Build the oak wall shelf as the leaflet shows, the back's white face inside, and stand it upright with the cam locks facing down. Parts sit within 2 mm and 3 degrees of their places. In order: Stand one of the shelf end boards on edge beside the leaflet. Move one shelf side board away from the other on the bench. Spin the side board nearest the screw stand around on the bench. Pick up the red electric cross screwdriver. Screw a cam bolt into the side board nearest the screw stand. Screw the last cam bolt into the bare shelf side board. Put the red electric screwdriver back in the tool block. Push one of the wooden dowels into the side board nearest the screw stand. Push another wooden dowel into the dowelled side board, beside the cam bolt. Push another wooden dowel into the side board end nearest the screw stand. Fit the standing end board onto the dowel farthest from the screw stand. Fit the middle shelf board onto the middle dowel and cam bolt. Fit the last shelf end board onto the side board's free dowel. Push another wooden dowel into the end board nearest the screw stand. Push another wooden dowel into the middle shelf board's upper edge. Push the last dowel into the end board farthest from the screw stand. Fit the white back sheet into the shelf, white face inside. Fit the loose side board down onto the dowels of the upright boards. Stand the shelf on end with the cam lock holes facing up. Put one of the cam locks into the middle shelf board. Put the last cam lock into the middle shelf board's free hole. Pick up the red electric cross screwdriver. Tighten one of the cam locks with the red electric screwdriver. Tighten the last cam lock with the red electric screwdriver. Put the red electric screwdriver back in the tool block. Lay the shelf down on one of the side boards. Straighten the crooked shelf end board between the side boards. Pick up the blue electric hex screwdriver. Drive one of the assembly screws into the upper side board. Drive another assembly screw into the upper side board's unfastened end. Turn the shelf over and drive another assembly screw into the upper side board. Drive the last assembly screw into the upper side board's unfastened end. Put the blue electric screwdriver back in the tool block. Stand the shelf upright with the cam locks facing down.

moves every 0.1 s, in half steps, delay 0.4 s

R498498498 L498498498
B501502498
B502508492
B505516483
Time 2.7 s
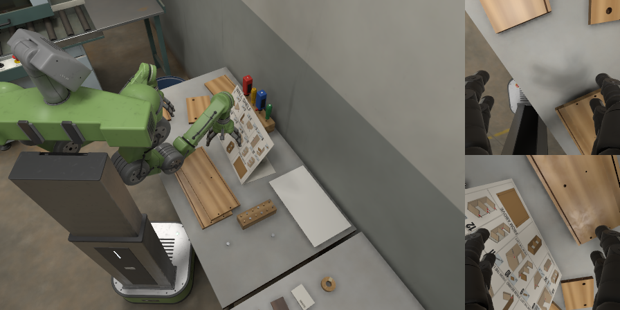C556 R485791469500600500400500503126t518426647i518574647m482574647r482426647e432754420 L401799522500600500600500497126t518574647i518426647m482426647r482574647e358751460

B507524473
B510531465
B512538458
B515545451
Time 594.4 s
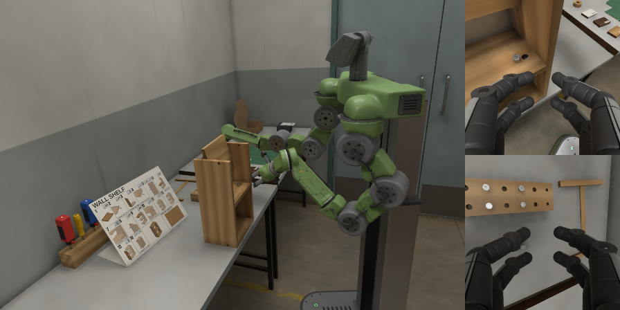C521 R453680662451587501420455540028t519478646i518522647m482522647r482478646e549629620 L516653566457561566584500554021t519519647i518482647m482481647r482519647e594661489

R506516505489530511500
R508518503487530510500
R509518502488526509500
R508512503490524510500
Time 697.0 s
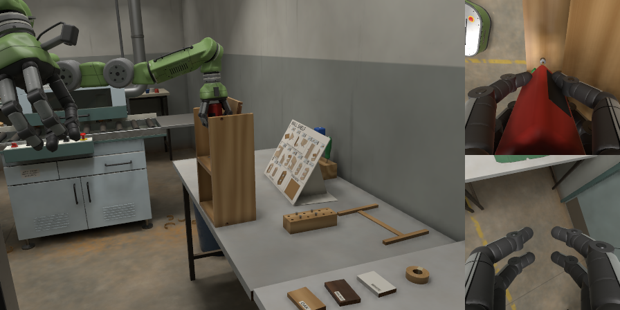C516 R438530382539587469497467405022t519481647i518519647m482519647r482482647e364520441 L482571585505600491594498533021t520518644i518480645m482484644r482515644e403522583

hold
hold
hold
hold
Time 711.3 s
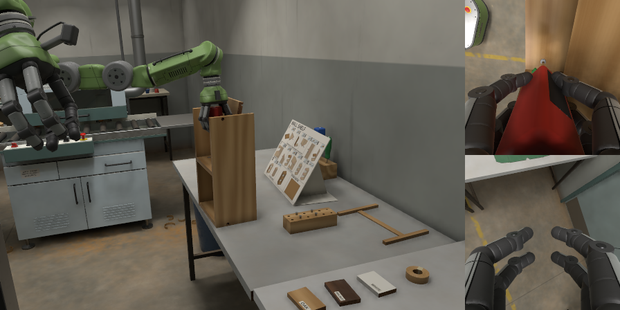C516 R438530382539587469497467406022t519481647i518519647m482519647r482482647e364520441 L482573583506599492591498541021t520517644i518480645m482484644r482516644e402524582

L494468501500506500500
L494472501500510500500
L494482503500508500500
hold
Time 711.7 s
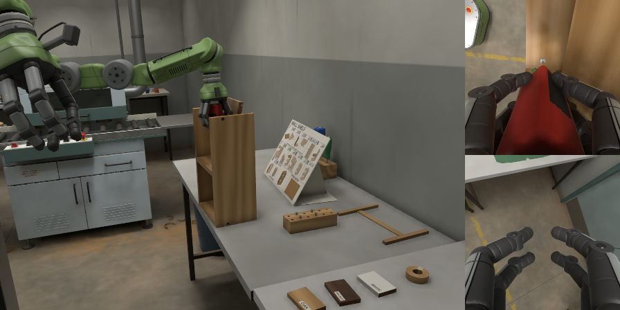C516 R439530382539587469497467406022t519481647i518519647m482519647r482482647e364520441 L482570584506599492591498541021t520517644i518480645m482484644r482516644e402522582

L496496501
hold
L489496498
L464496490
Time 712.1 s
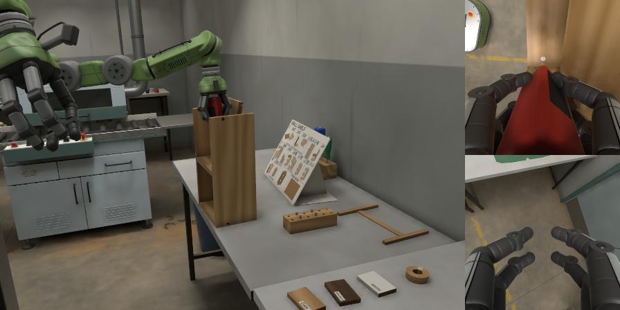C516 R438530382539587469497467406022t519481647i518519647m482519647r482482647e364520441 L482565584506599491593498537021t520517644i518480645m482484644r482516644e402519582

L432496481
L408494473
L399490471500500500500
L417474476502498498500
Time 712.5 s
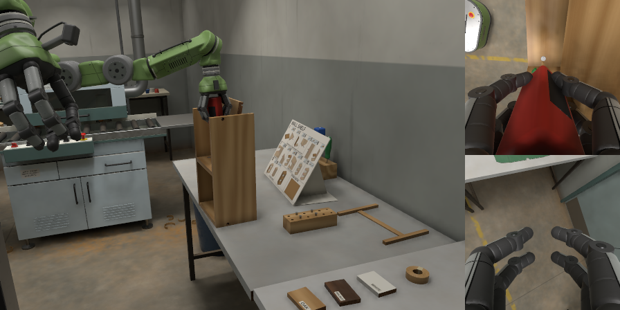C516 R439530382539587469497467406022t519481647i518519647m482519647r482482647e364520441 L481565584506599491593498536021t520517644i518480645m482484644r482516644e402519582

L445456485503496495500
L475438494507494495500
L492428501507492495500
L501430504507492493500
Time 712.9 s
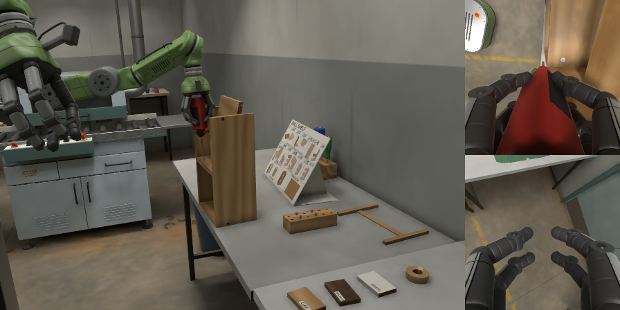C516 R438530382539587469497467405022t519481647i518519647m482519647r482482647e364520441 L465564578507599492593496537021t520517644i518480645m482484644r482516644e388529579

L501438504505492493500
L497424505506488489500
L497402507507484484500
L497398507507482484500
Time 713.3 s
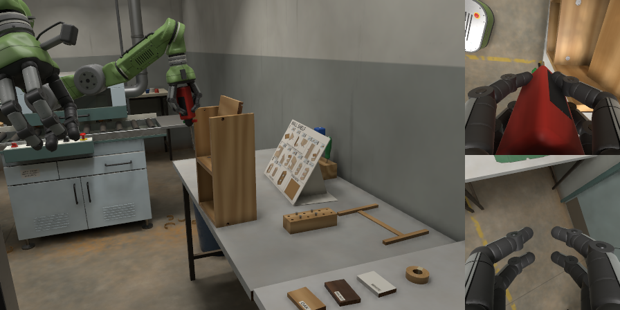C516 R438530382539587469497468405022t519481647i518519647m482519647r482482647e364520441 L458552576513599496591490540021t520517644i518480645m482484644r482516644e381524577

Re504502499 L497408507506482487500e493438493
L499430508502484489500
L499446508500484490500
L498450513498478488500
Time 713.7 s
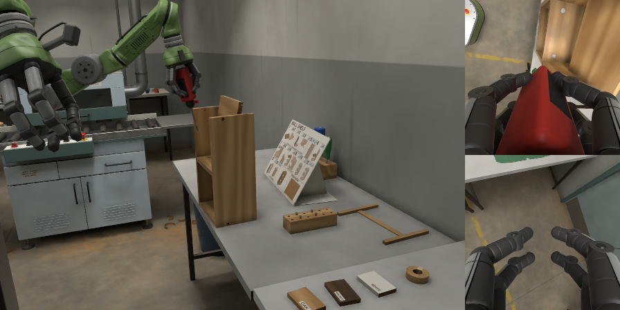C516 R439530382539587469497467406022t519481647i518519647m482519647r482482647e364520441 L459536578521598503586480548021t520517644i518480645m482484644r482516644e380516575

L498440514498472486500
L497440515496466487500e508482499
L495450515494466487500
L497462517492466487500
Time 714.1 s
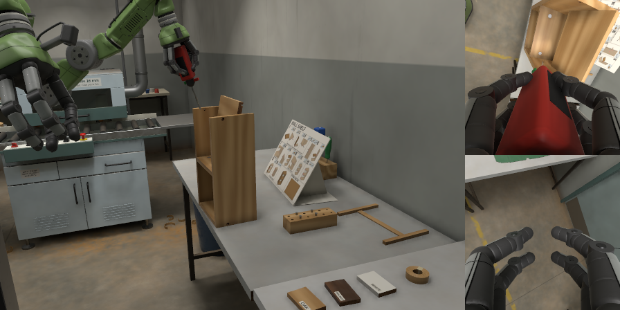C516 R438530382539587469497468405022t519481647i518519647m482519647r482482647e364520441 L460520579529595508577472557021t520517644i518480645m482484644r482516644e379505575

L497470517490466490500
L495482517490468492500
L495488515490472492500
L495492515488472492500e505504505
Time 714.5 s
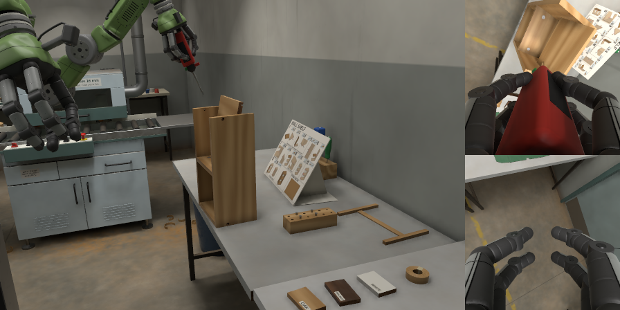C516 R438530382539587469497467406022t519481647i518519647m482519647r482482647e364521440 L460509582535593513558467574021t520517644i518480645m482484644r482516644e379501574

L495494515489470494500e509506505
Re504498499 L497496515489470494500e509506505
L497498515489472494500
L495502515489472494500
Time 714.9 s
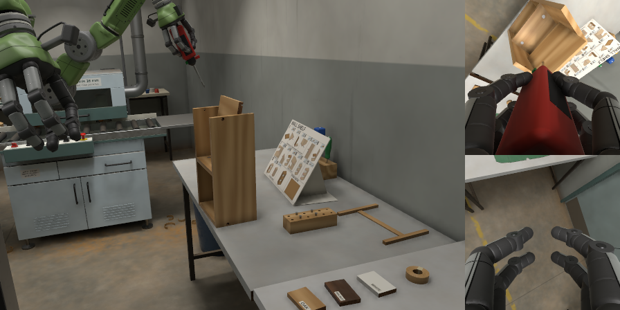C516 R438530382539587469497467406022t519481647i518519647m482519647r482482647e364520440 L460505585539591515537470588021t520517644i518480645m482484644r482516644e378499575

L493504517489470494500
L493504517489470496500
L494504513489474496500
L494504513489476496500
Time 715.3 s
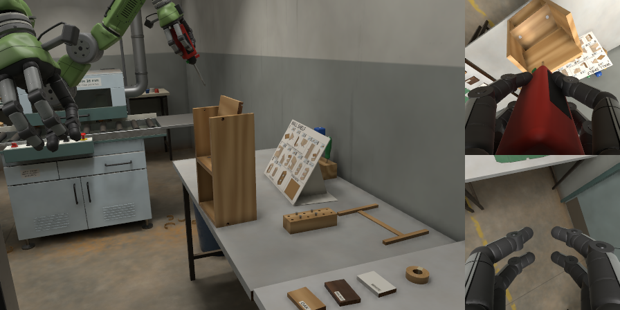C516 R439530382539587469497467405022t519481647i518519647m482519647r482482647e364520440 L460505588540590516515476596021t520517644i518480645m482484644r482516644e378501576

L494506513491478495500
L495502509493486497500
hold
hold
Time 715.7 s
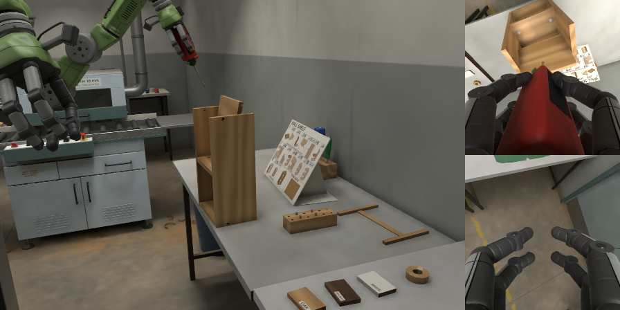C516 R438530382539587469497467406022t519481647i518519647m482519647r482482647e364520440 L459506591540590517493484599021t520517644i518480645m482484644r482516644e377501578

hold
B501501500
B504504500
B509509500
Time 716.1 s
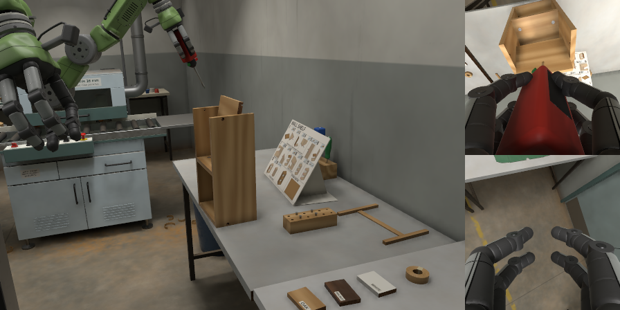C516 R438530382539587469497467406022t519481647i518519647m482519647r482482647e364520440 L459507592540590517482489598021t520517644i518480645m482484644r482516644e376501578

B514514500
B518519500
B522523500
B526527500
B530532500
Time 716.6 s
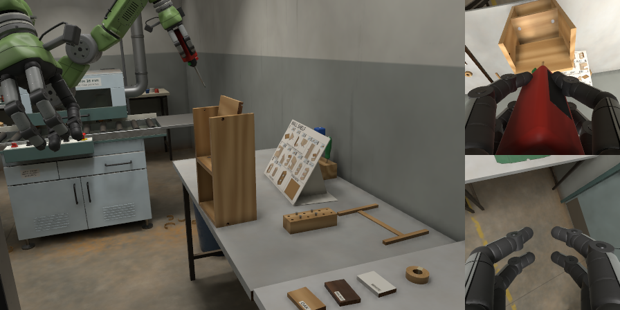C516 R439530383539587469497468405022t519481647i518519647m482519647r482482647e366520442 L460507593540590517483489598021t520517644i518480645m482484644r482516644e378501580

B534535500
B537538500
B540542501
B543545501
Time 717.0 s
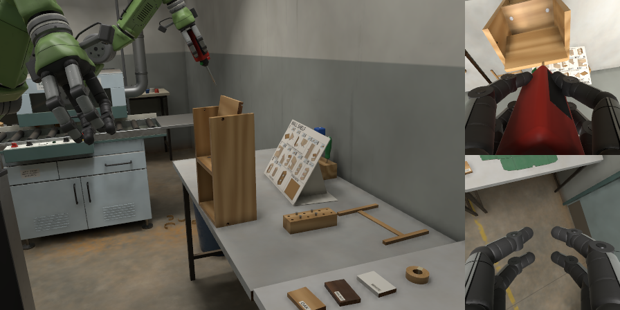C516 R450530393539587469497467405022t519481647i518519647m482519647r482482647e376520451 L471507603540590517482489598021t520517644i518480645m482484644r482516644e388502589

B546547500
Lt498467481i501548465m501544468r501456468 B547549500
B549551500
B550552500
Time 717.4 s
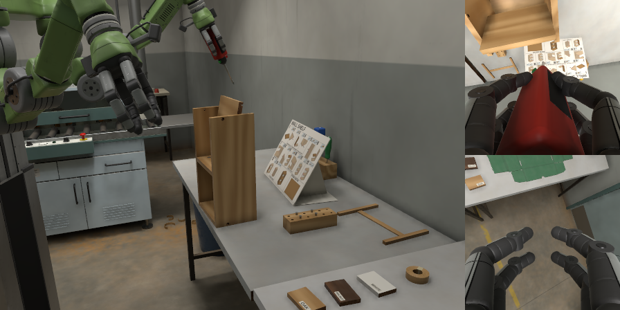C516 R466530408539587469497468405022t519481647i518519647m482519647r482482647e393520467 L487507618540590517482489598021t520517644i518480645m482484644r482516644e405501605

B551553500
B551553500
B551553501
B551552501
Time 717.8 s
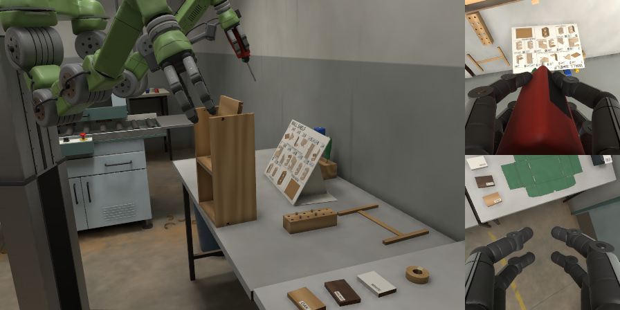C516 R488530429539587469497467405022t519481647i518519647m482519647r482482647e414520487 L509507639539590517482489598021t520517644i518480645m482484644r482516644e426501624

B550552500
B549551500
B547549500
B545546500
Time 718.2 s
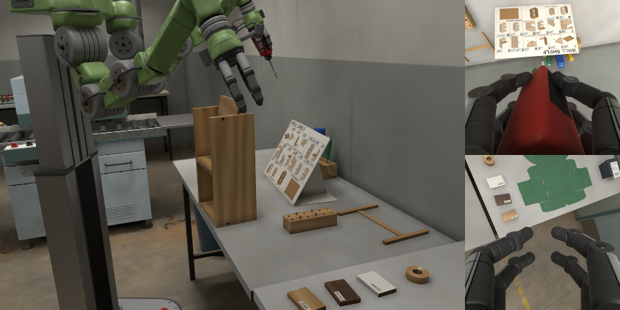C516 R512530450539587469497467406022t519481647i518519647m482519647r482482647e437520508 L532507660539590517482489598021t520517644i518480645m482484644r482516644e449501646

B542544500
B539541500
B537538500
B533534500
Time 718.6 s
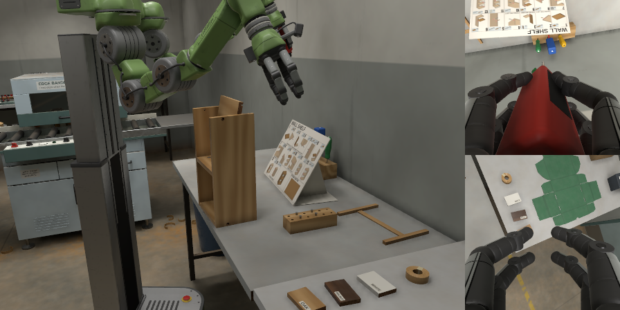C516 R534530471539587469497467406022t519481647i518519647m482519647r482482647e460520529 L555507681539590517482489598021t520517644i518480645m482484644r482516644e471501667

B529530501
B525526501
B522522500
B517518499
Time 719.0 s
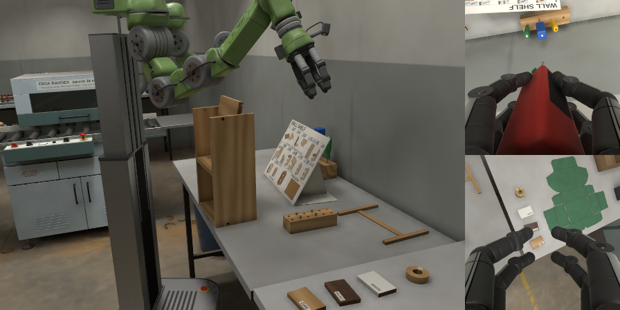C516 R552529488539587469497467406022t519481647i518519647m482519647r482482647e478520546 L573507699539590517482489598021t520517644i518480645m482484644r482516644e489501684

B512513500
B508508500
L491494495
hold
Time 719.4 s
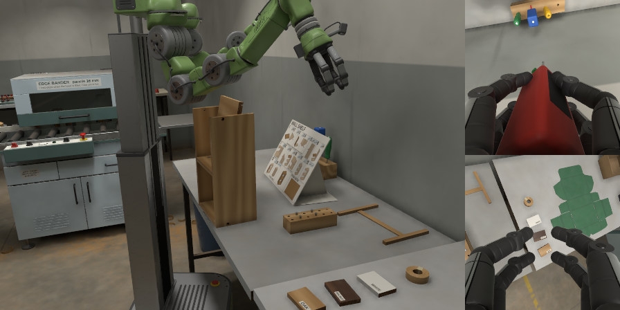C516 R565530500539587469497467406022t519481647i518519647m482519647r482482647e490521557 L585507710539590517482489598021t520517644i518480645m482484644r482516644e501501695

hold
hold
hold
Li501549465m501544468r501456468
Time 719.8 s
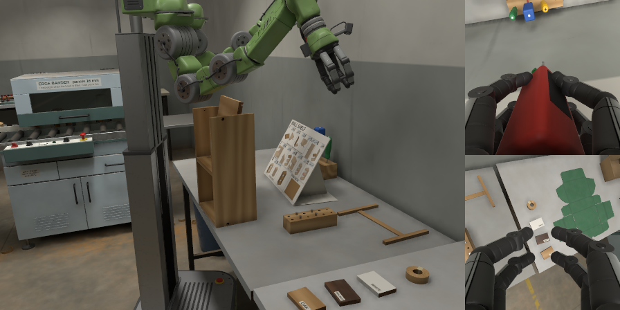C516 R569529504539587469497467406022t519481647i518519647m482519647r482482647e494521561 L589507714539590517482489598021t520517644i518480645m482484644r482516644e505501699

Li501549465m501544468r501456468
Li501549465m501544468r501456468
Li501549465m501544468r501456468
Li501549465m501544468r501456468
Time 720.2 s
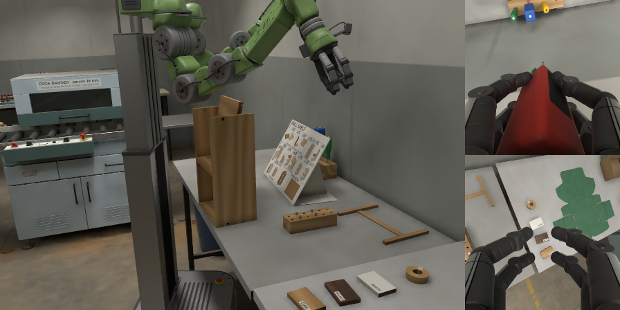C516 R568530502539587469497468405022t519481647i518519647m482519647r482482647e494520560 L588507712540590517482489598021t520517644i518480645m482484644r482516644e505501698

Li501549465m501544468r501456468
L495500507496490499500i501549465m501544468r501456468
Re504498499 L494504513491480497500i501549465m501544468r501456468e507512505
L493506516489476496500i501549465m501544468r501456468
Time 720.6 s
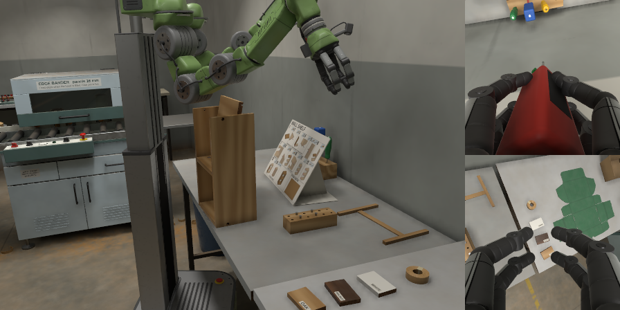C516 R568530503539587469497467406022t519481647i518519647m482519647r482482647e494520561 L589507713539590517482489598021t520517644i518480645m482484644r482516644e505501698

L493506516489474496500i501549465m501544468r501456468
L493506517489472494500i501549465m501544468r501456468
L491508518489468494500i501549465m501544468r501456468
L491510518487468494500i501549465m501544468r501456468
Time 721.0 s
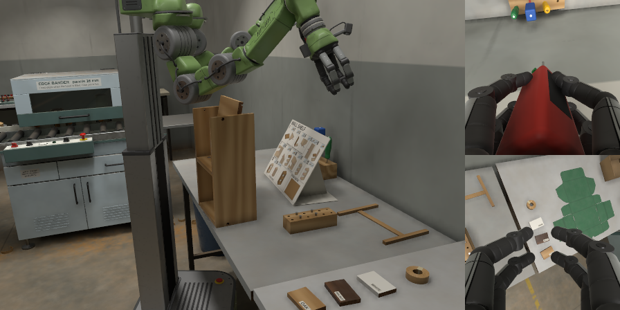C516 R568530503539587469497468405022t519481647i518519647m482519647r482482647e494520561 L588508714539590517475492597021t520517644i518480645m482484644r482516644e506502699

L491508518487468494500i501549465m501544468r501456468
L493508516487470494500i501549465m501544468r501456468
R498498502 L495508515489472494500i501549465m501544468r501456468
L493508516489472494500i501549464m501544467r501456468
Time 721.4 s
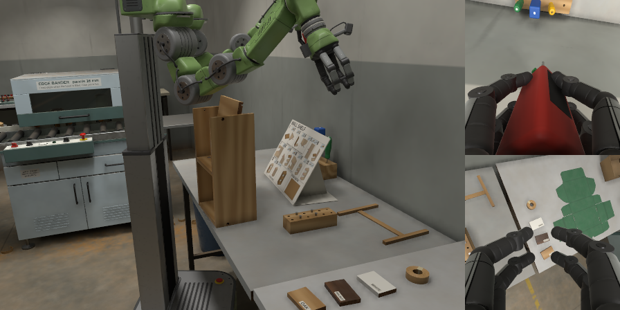C516 R568530503539587469497467405022t519481647i518519647m482519647r482482647e494520561 L587510717539590518455502589021t520517644i518480645m482484644r482516644e504504700

L491510516489470494500t497468481i501549464m501544467r501456468
L493510516489472496500i501548465m502544468r502456468
L493510516489474496500i501548465m502544468r502456468
L493512516489472494500i501548465m502544468r502456468
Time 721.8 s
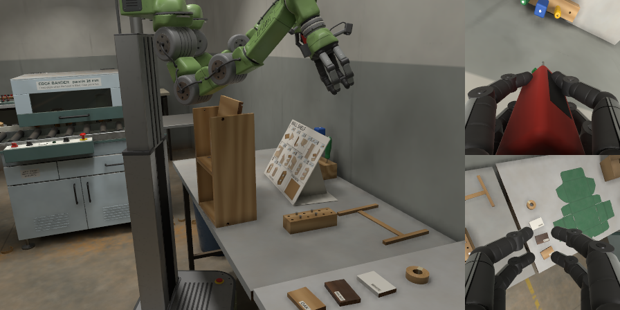C516 R568530503539587469497467405022t519481647i518519647m482519647r482482647e494520561 L586512720539590519437512576021t520517644i518480645m482484644r482516644e503505701

L491516518487468494500i501549464m502544467r502456468
L491516518487468494500i501549464m502544467r502456468
L491514516489470496500i501548465m502544468r502456468
L491518516489472496500i502548465m502544468r502456468
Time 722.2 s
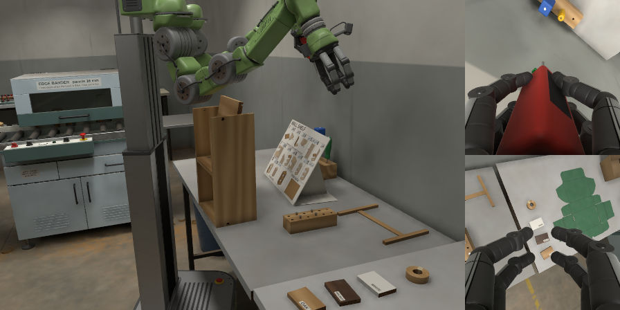C516 R568530503539587469497467405022t519481647i518519647m482519647r482482647e494520561 L585515724538590519423520560021t520517644i518480645m482484644r482516644e502507703

L491518516489474496500i502548465m502544468r502456468
L492518514489474498500i502549464m502544467r502456468
L492518512489474498500i502549464m502544467r502456468
L492522514489474496500i502548465m502544468r502456468
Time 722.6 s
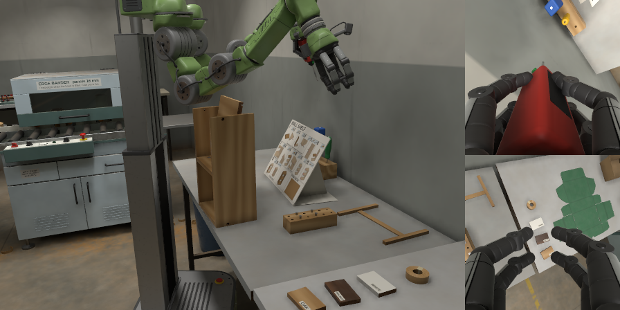C516 R568530503539587469497467405022t519481647i518519647m482519647r482482647e494520561 L584519727538590520412528539021t520517644i518480645m482484644r482516644e501511704

L491526516489472496500i502548465m502544468r502456468
L489534518487468498500i502548464m502544467r502456468
L489542518486464498500i502549464m502544467r502456468
L489548518486464500500i502548464m502544467r502456468
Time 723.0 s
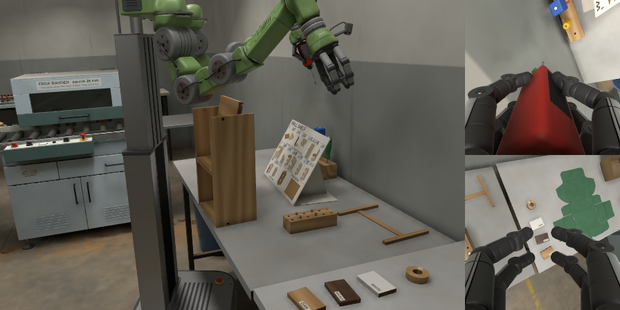C516 R568530503539587469497467405022t519481647i518519647m482519647r482482647e494520561 L583524730536591520407532518021t520517644i518480645m482484644r482516644e500513705

L489552520486464500500i502548465m502544468r502456468
L489552518488468500500i502548465m502544468r502456468
L491550516488472502500i502549464m502544467r502456468
L490542514490476502500i502549464m502544467r502456468
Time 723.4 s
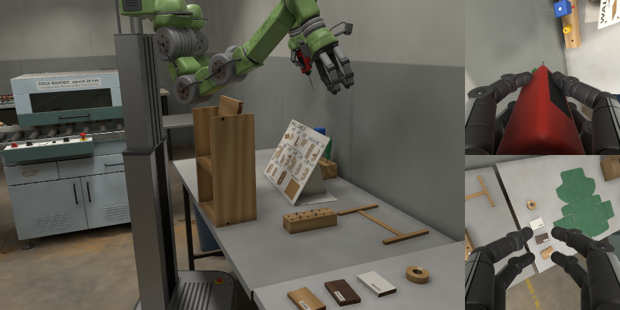C516 R568530503539587469497467405022t519481647i518519647m482519647r482482647e494520561 L582532733533592520407535493021t520517644i518480645m482484644r482516644e499517706

L492538512492478501500i502549464m502544467r502456468
L492546512492476503500i502548464m502544467r502456468
L490558514490474504500i502548464m502544467r502456468
L490554514490476504500i502549464m502544467r502456468
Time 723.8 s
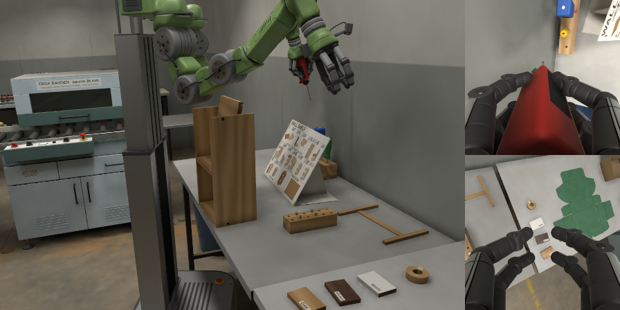C516 R568530503539587469497467405022t519481647i518519647m482519647r482482647e494520561 L580543737527594518411532467021t520517644i518480645m482484644r482516644e497521707

L492542512492480503500i502549464m502544467r502456468
L492550512493478505500i502549464m502544467r502456468
L490566514489474506500i502549464m502544467r502456468
L490568514489474506500i502549464m502544467r502456468
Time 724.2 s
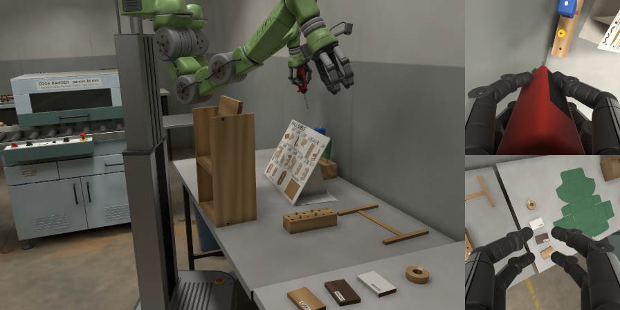C516 R568530503539587469497467405022t519481647i518519647m482519647r482482647e494520561 L579555740522596517418528449021t520517644i518480645m482484644r482516644e497524708

L492562514491478506500i502549464m502544467r502456468
L492556512493480505500i502549464m502544467r502456468
L492558512493478507500i502549464m502544467r502456468
L490574514492474510500i502549464m502544467r502456468
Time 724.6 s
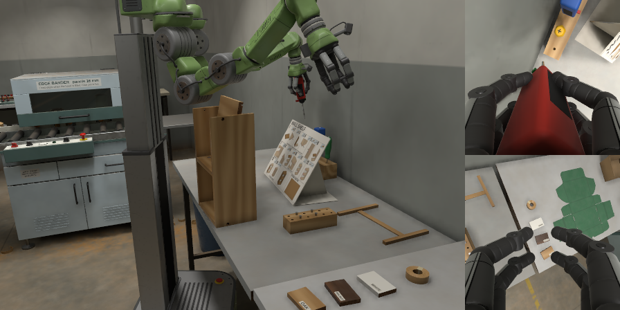C516 R568530503539587469497467405022t519481647i518519647m482519647r482482647e494520561 L577567742516598513428520434021t520517644i518480645m482484644r482516644e497527710

L491592516490470510500i502549464m502544467r502456468
L495592507490470512500i502549464m502544467r502456468
L503578495492476510500i502549464m502544467r502456468
L505544491497486505500i502549464m502544467r502456468
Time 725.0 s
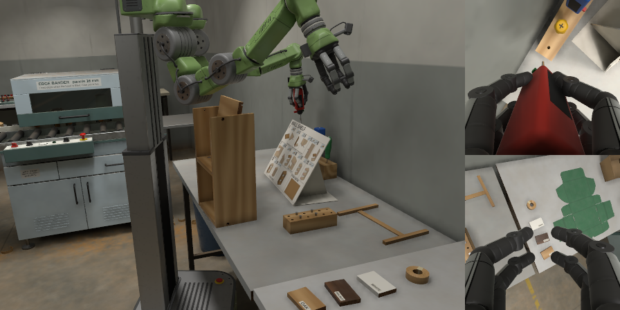C516 R568530503539587469497467406022t519481647i518519647m482519647r482482647e494520561 L576581745509599509439512422021t520517644i518480645m482484644r482516644e499530712

L499514494i502549464m502544467r502456468
Li502549464m502544467r502456468
Li502549464m502544467r502456468
Li502549464m502544467r502456468
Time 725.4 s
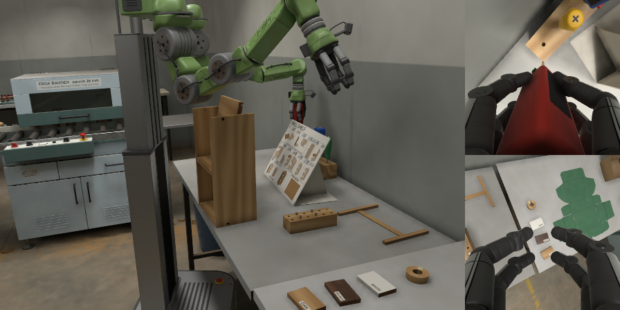C516 R568530503539587469497467406022t519481647i518519647m482519647r482482647e494520561 L576600746499600502456501410021t520517644i518480645m482484644r482516644e504533716

Li502549464m502544467r502456468
Li502549464m502544467r502456468
L502496500i502549464m502544467r502456468
L500496500i502549464m502544467r502456468
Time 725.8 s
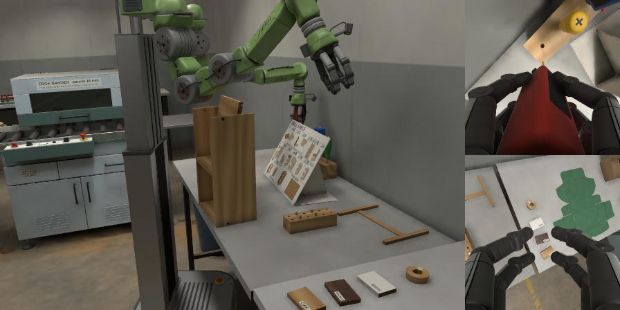C516 R568530503539587469497467406022t519481647i518519647m482519647r482482647e494520561 L576602745498600502458501409021t520517644i518480645m482484644r482516644e505534715

Li502549464m502544467r502456468
Li502549464m502544467r502456468
Li502549464m502544467r502456468
L500498500i502549464m502544467r502456468
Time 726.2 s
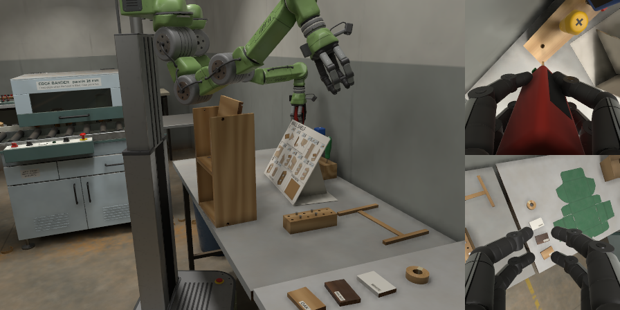C516 R568530503539587469497467406022t519481647i518519647m482519647r482482647e494520561 L576602745498600502458501409021t520517644i518480645m482484644r482516644e505534715

L508502497i502549464m502544467r502456468
L513506494i502549464m502544467r502456468
L515506493i502549464m502544467r502456468
L515506493498500500500i502549464m502544467r502456468
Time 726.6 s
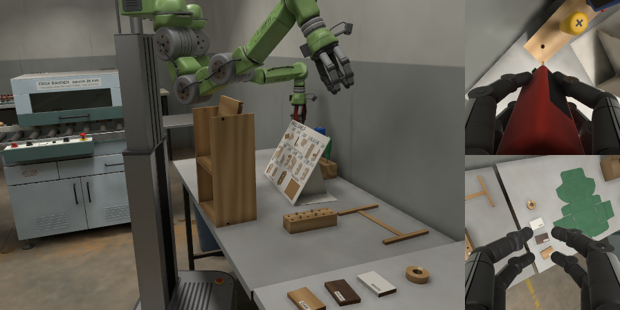C516 R568530503539587469497467406022t519481647i518519647m482519647r482482647e494520561 L576602745498600502458501409021t520517644i518480645m482484644r482516644e505534715

L515504493i502549464m502544467r502456468
L515504493i502549464m502544467r502456468
L513506492i502549464m502544467r502456468
L511504494i502549464m502544467r502456468
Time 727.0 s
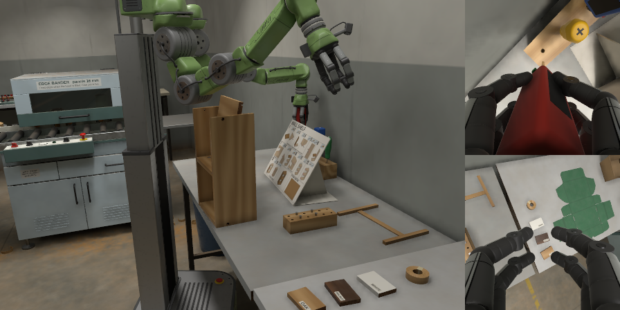C516 R568530503539587469497467406022t519481647i518519647m482519647r482482647e494520561 L579604744498600502458501409021t520517644i518480645m482484644r482516644e508534716

Li502549464m502544467r502456468e504530497
Lt498467480i500548466m500544468e502530498
L500496500500500500500
hold
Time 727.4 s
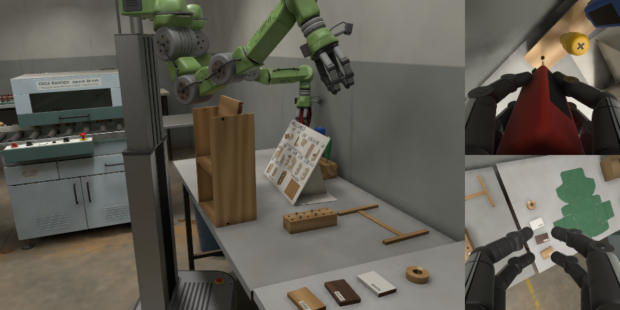C516 R568530503539587469497467406022t519481647i518519647m482519647r482482647e494520561 L583606743497600501458500409021t520517644i518480645m482484644r482516644e512533716

hold
Re502498500 L498500498e510506500
L498506498501500504500
L496510499
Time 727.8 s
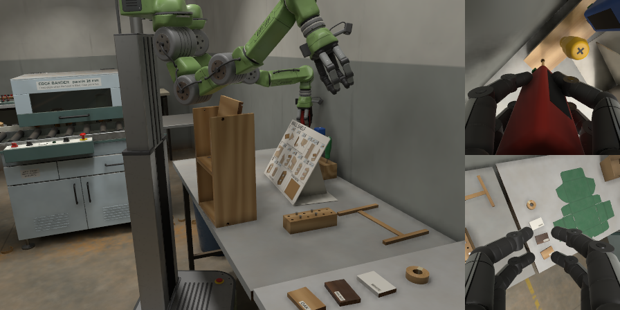C516 R568530503539587469497467406022t519481647i518519647m482519647r482482647e494520561 L584607743499600502458501409021t520517644i518480645m482484644r482516644e511537716

L498508500
L498518500
L498526500
L498536500
